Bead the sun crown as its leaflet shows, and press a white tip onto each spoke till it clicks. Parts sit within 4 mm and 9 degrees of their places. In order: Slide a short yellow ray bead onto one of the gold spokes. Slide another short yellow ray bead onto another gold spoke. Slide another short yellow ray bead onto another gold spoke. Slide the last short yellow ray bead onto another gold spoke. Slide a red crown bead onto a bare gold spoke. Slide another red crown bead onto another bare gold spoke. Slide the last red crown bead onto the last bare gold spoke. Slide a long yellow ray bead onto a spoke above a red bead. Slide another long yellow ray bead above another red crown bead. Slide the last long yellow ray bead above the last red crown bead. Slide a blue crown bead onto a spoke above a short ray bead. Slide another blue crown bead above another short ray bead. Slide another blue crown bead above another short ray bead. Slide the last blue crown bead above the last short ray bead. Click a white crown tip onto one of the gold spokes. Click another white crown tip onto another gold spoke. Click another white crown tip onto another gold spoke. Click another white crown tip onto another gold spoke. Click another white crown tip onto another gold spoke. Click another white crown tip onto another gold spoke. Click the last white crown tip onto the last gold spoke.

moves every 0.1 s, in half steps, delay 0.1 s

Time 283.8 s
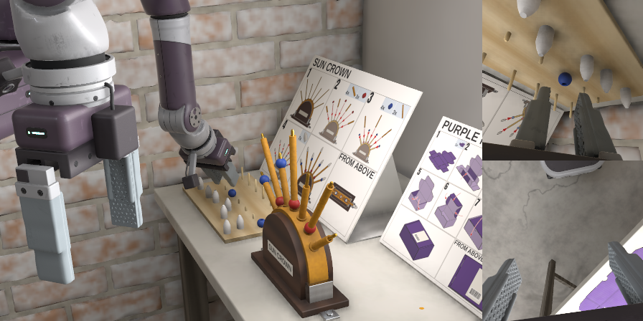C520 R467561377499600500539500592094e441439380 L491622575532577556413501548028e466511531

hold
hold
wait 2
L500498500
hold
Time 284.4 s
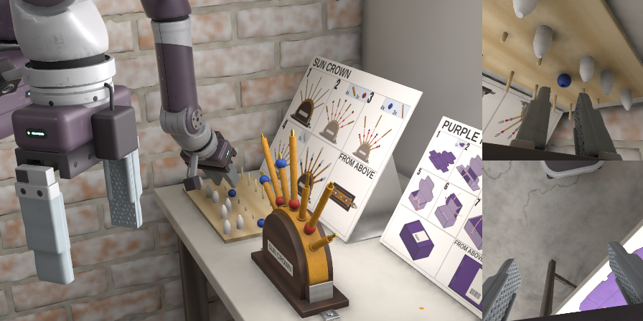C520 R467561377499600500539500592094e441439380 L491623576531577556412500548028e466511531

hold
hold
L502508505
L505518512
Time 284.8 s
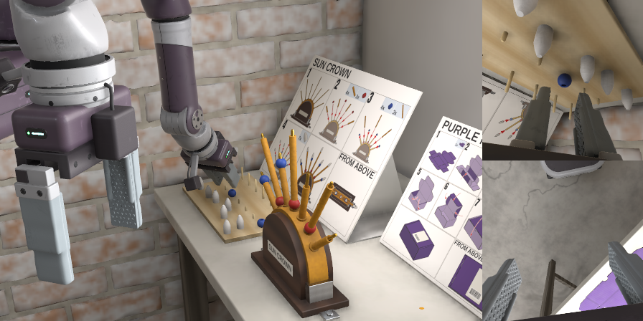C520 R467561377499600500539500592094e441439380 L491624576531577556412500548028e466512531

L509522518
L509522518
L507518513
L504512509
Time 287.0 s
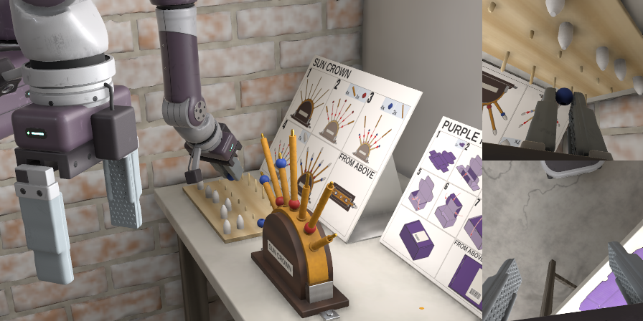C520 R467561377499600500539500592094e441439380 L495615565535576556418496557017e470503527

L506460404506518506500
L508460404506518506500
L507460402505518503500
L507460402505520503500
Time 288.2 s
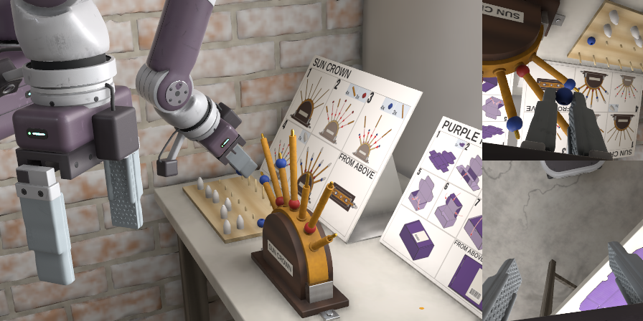C520 R467561377499600500539500592094e441439380 L502590505547573549447479582017e490483481

L539458410505520503500
L542458412504520505500
L548460414506518506500
L554464420506518506500
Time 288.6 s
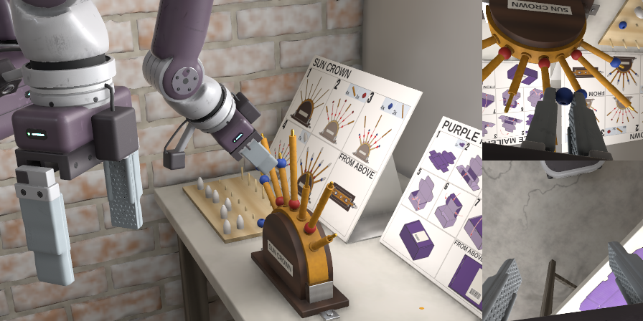C520 R467561377499600500539500592094e441439380 L512581483551573546461473588017e487471455

L565480446503514504500
L569496476501510503500
L556504498
L534504509
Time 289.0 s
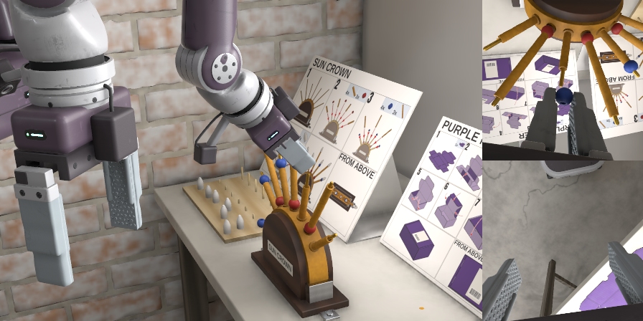C520 R467561377499600500539500592094e441439380 L525579476553573543468470590017e489468452

L512502507
L502498501501500498500
L498498499
hold
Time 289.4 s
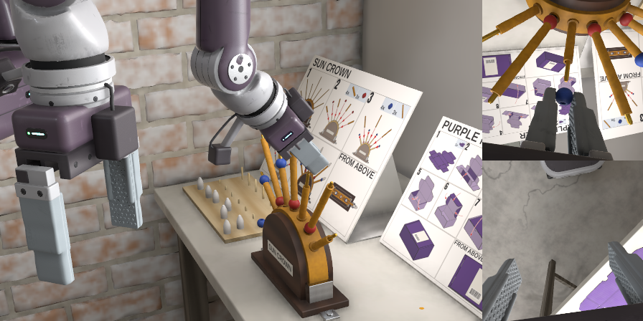C520 R467561377499600500539500592094e441439380 L527579477553573543468470590017e490469453

hold
hold
L495504502
L495508502498500499500
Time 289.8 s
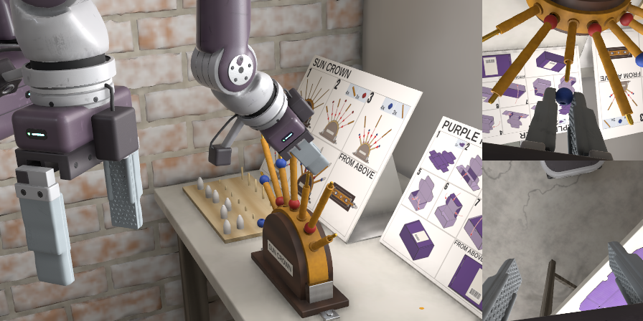C520 R467561377499600500539500592094e441439380 L527580477553573543468470590017e490470453

L495512504
L495514504
L495514504
L495514504
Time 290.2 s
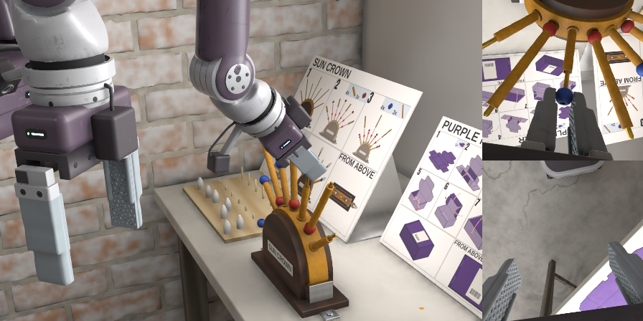C520 R467561377499600500539500592094e441439380 L526583478553573543468471590017e492473454

L495516504
L495516504
L496512503
L496508503500500500510
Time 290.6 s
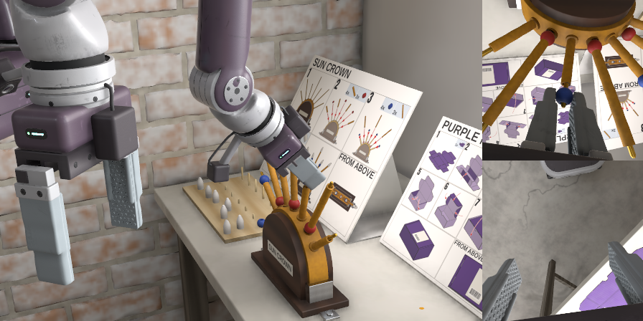C520 R467561377499600500539500592094e441439380 L526587479553573543468471590017e493476454

L497502501500502500508
hold
hold
hold
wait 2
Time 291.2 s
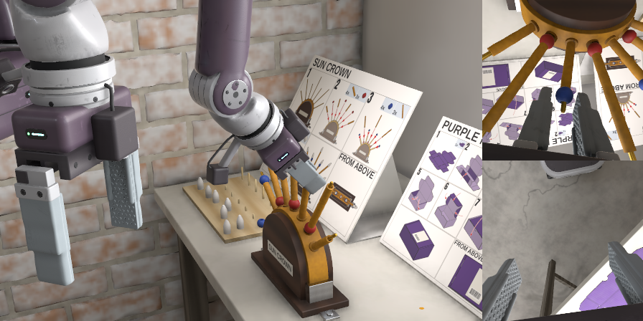C520 R467561377499600500539500592094e441439380 L526587479554573542469471590025e493477455

L487494495
L473488488
L452480479
L439480479
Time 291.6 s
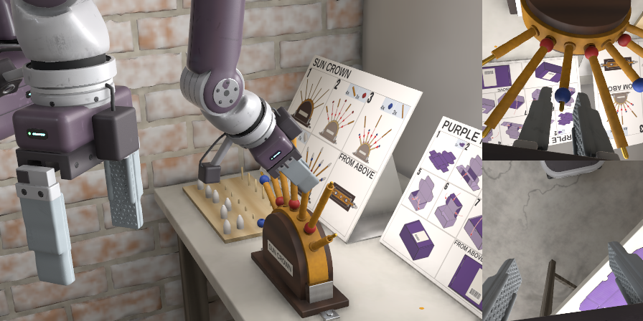C520 R467561377499600500539500592094e441439380 L520585477554573542469471590025e490474451

L435500511496500500500
L444524550492500498503
L454542575488500496500
L460550583487500495500
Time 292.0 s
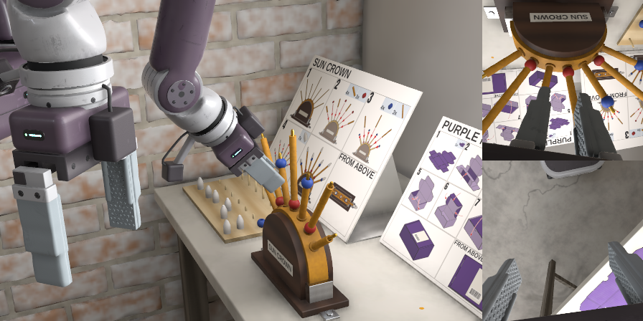C520 R467561377499600500539500592094e441439380 L509589485555574538468476592028e490479460

L462550584487500495500
L460548583488500496500
L465546583488500496500
L471546584487500495500
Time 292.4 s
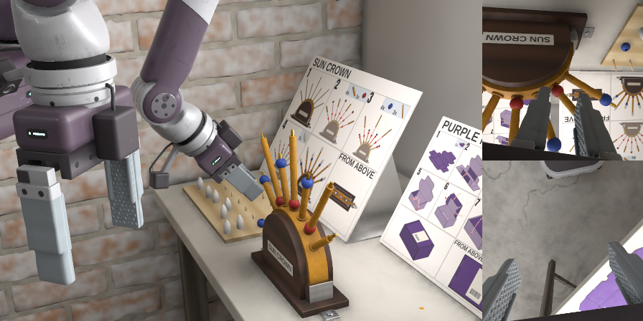C520 R467561377499600500539500592094e441439380 L502600504557576532468485594028e487491493

L479546586487500495500
L484546589488500496500
L491546590488500496500
L496546588488500496500
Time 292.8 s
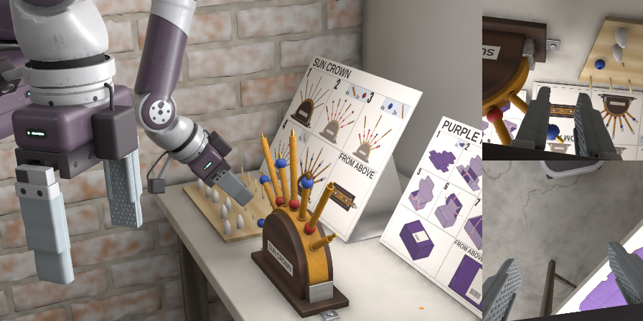C520 R467561377499600500539500592094e441439380 L499610521559576525468493594028e476498514

L504548577490500497500
L515548562494500499500
L519538537
L517524516
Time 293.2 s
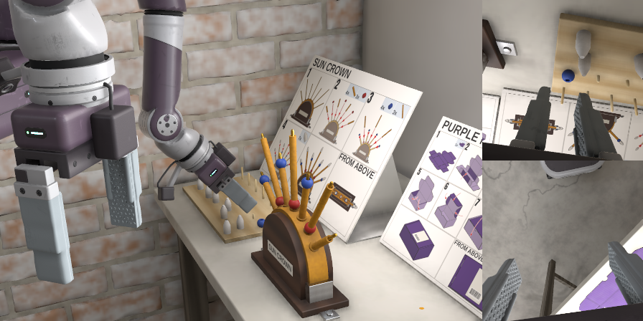C520 R467561377499600500539500592094e441439380 L502622538561577520468500595028e467509527

L510510503500498500500
hold
hold
hold
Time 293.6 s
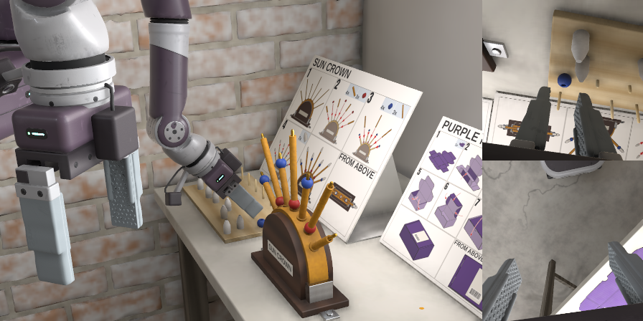C520 R467561377499600500539500592094e441439380 L503623538561577521468500595028e468510527

L504508502
L512518504
L518522505501502498500
L520522506
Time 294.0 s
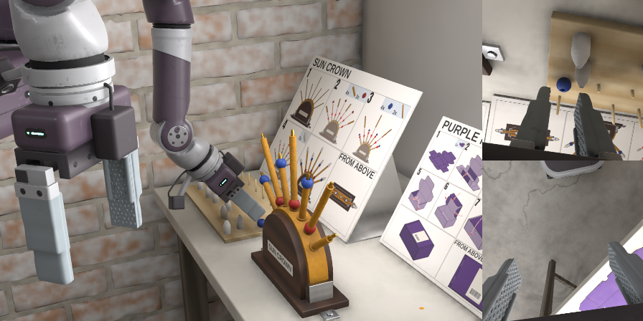C520 R467561377499600500539500592094e441439380 L506627539561576520468500595028e469514526

L515520506
L510512503
L504506500
L502502501
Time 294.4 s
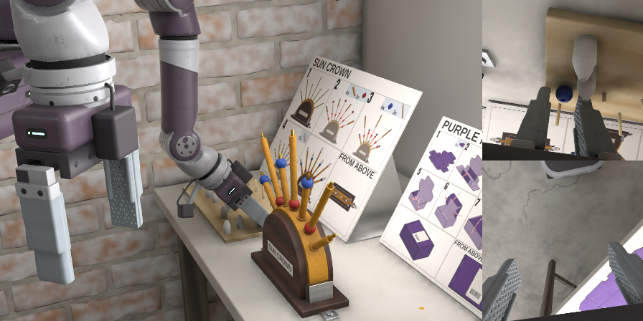C520 R467561377499600500539500592094e441439380 L509630540561576520468500595028e471518526

hold
L500498500
L498498499500500500485
hold
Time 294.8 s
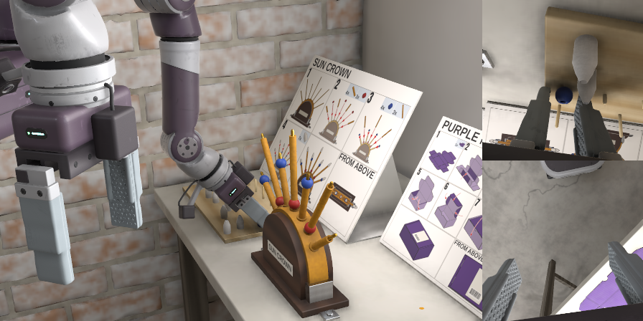C520 R467561377499600500539500592094e441439380 L509630540561576520468500595023e471518526

hold
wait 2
L499498497500500500496
hold
L498498499
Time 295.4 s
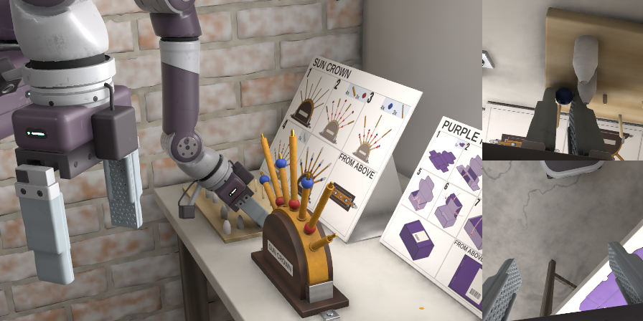C520 R467561377499600500539500592094e441439380 L509630540561576520468500595017e471518525

hold
L498496499
L498486499
L499474497502500501500
L496460491504500502500
L489452478506500501500
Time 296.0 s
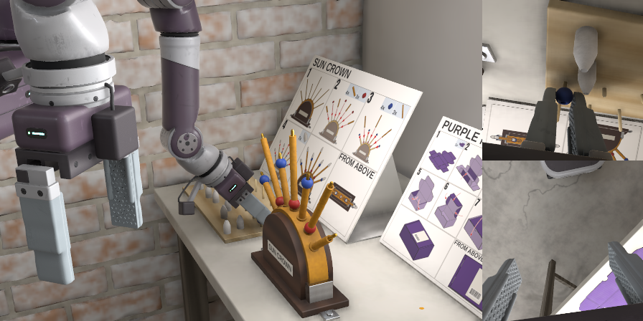C520 R467561377499600500539500592094e441439380 L509627540561577521468499595017e472513525

L476458451512500504500
L465472425520500506500
L463478412523498508500
L465478409525498509500
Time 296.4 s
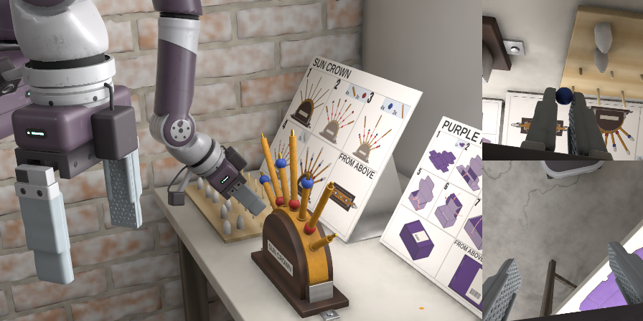C520 R467561377499600500539500592094e441439380 L503619528558576529468488594017e477507515

L472478408527500510500
L482476409527500510500
L496474410528500511500
L509470410528500511500
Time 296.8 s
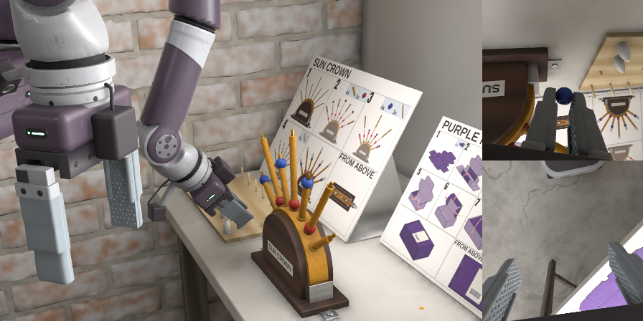C520 R467561377499600500539500592094e441439380 L499614508553573543469469590017e490507484

L524468413527500510500
L532470413527500510500
L539470414526498507500
L543470414523498508500
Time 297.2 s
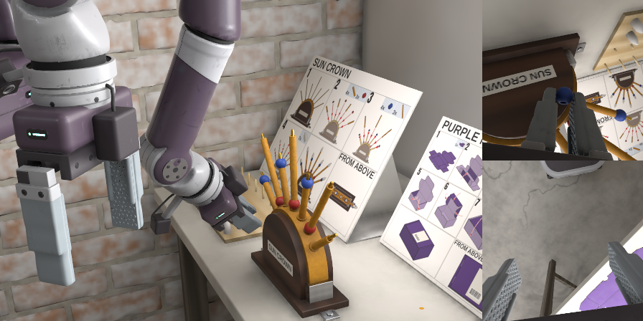C520 R467561377499600500539500592094e441439380 L505608489548567557472450582017e491503446

L545472415522500509500
L547474416525500509500
L545472415523498508500
L545472415522498509500
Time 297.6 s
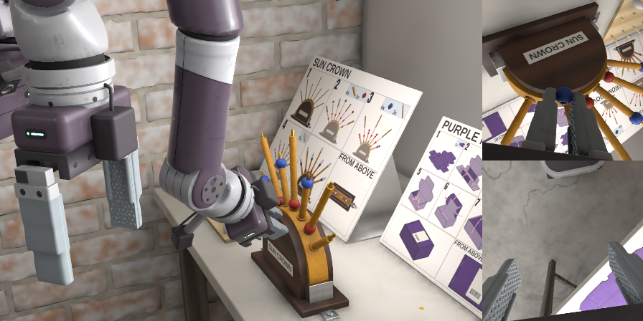C520 R467561377499600500539500592094e441439380 L514602470544558568475435572017e488500428

L548472417522500509500
L553474426523500508500
L562484456518500505500
L566496487512500504500
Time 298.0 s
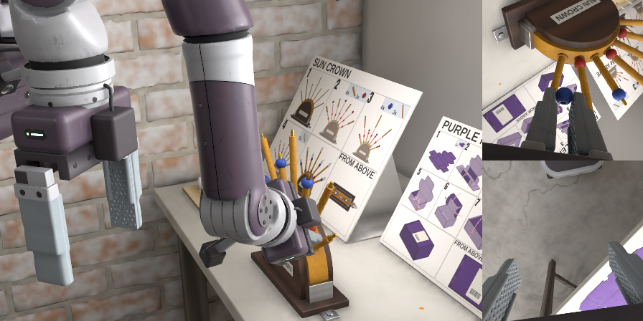C520 R467561377499600500539500592094e441439380 L525596453540549577479423560017e488504421

L552502509
L532502517502502501500
L514500512
hold
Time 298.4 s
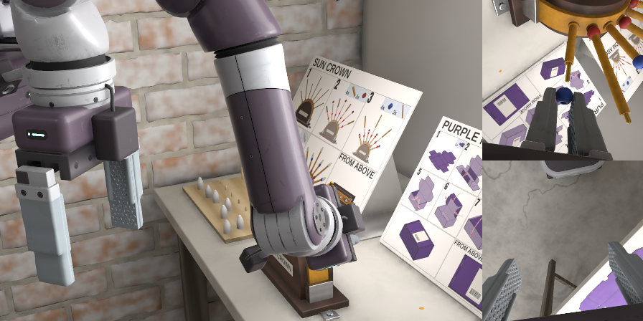C520 R467561377499600500539500592094e441439380 L535597454539547579480420557017e492507424

hold
hold
hold
hold
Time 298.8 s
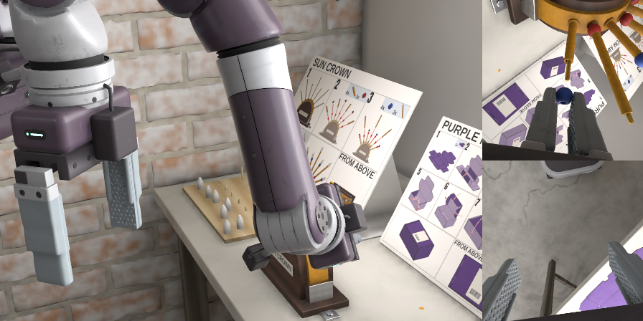C520 R467561377499600500539500592094e441439380 L535597454539547579480420557017e492507424

L497500501
L496500503
hold
hold
hold
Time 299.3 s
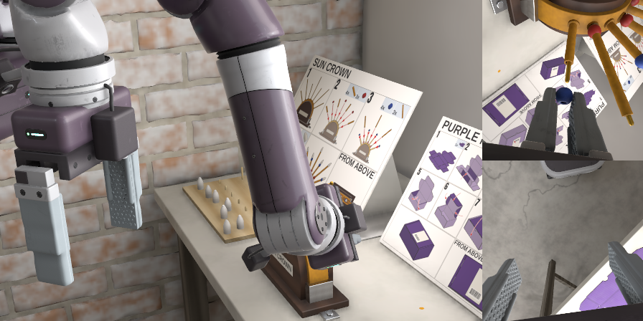C520 R467561377499600500539500592094e441439380 L535597454539547579480420557017e492507424

L495500504
L494502508
L494504511
L493506512
L493508512
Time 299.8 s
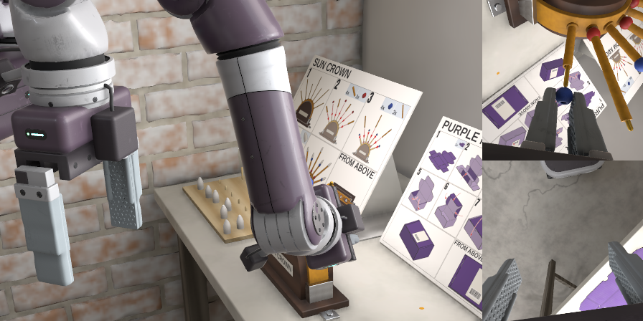C520 R467561377499600500539500592094e441439380 L534598456539547579480420557017e492508425

L493510514
L494510515
L494510515
L496506512
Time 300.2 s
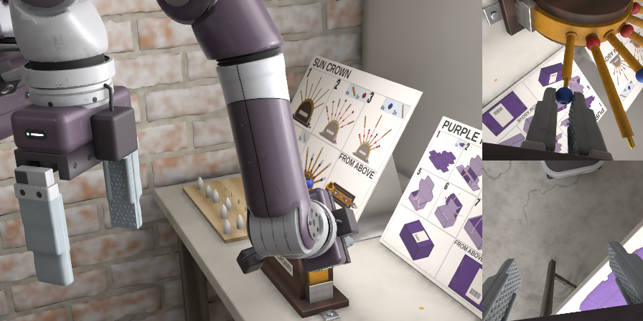C520 R467561377499600500539500592094e441439380 L533600459539547579480420557017e492509426

L497504510501500498510
L497502505501500498508
L499500502500500500500
hold
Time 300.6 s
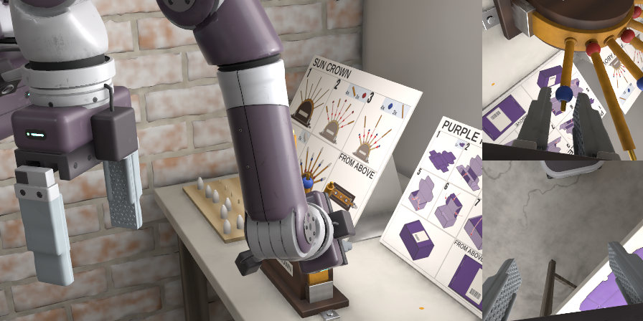C520 R467561377499600500539500592094e441439380 L533601460539546580480420556025e493510426

L497498501
hold
hold
hold
L489496494
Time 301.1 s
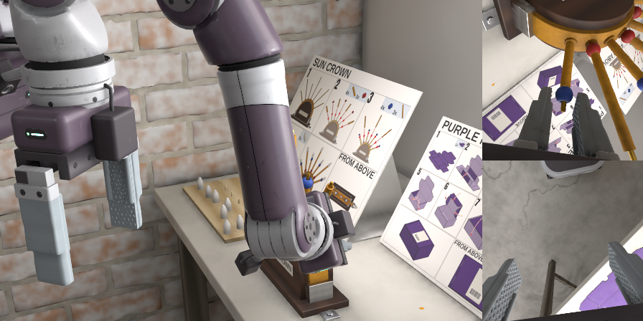C520 R467561377499600500539500592094e441439380 L533601460539546580480420556025e493510426

L478492486
L460488472
L447486467498500499500
L438492497492494494500
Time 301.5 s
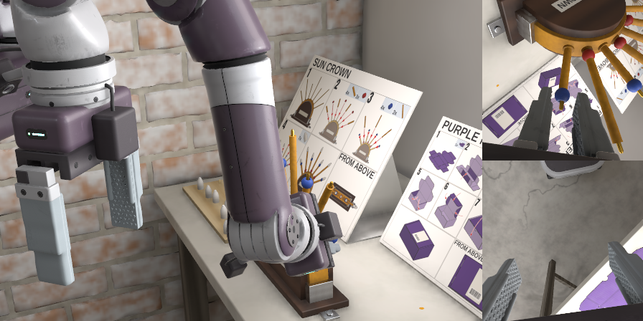C520 R467561377499600500539500592094e441439380 L525599455540547579480420557025e488507421

L438504535485490490500
L444514568478488486500
L451518585476486485500
L453520588475484482500
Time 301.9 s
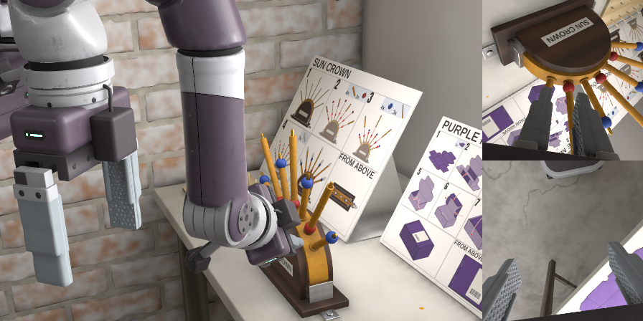C520 R467561377499600500539500592094e441439380 L514602467538554575468432566025e488503426

L454520587475484482500
L454518587474486484500
L452518586474486484500
L452518586475486482500
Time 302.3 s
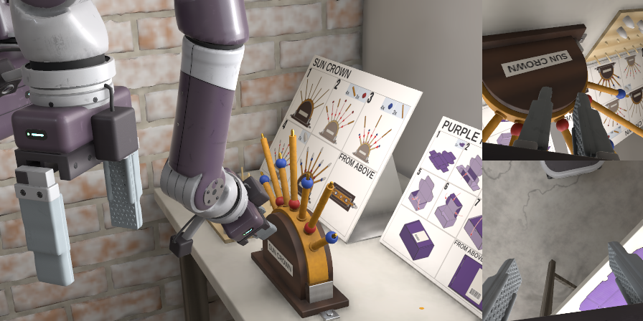C520 R467561377499600500539500592094e441439380 L504607486537563568453450572025e492503442

L455518585475486482500
L458520584475486482500
L461520586475486482500
L465520588475486482500
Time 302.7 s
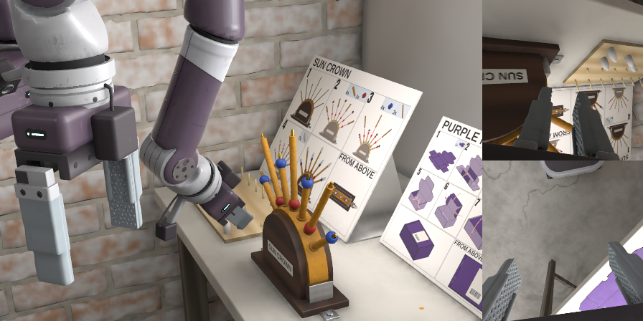C520 R467561377499600500539500592094e441439380 L496612506539570560440470574025e493506470

L472518587475486482500
L480518589475486482500
L491520590476486481500
L500526581481490485500
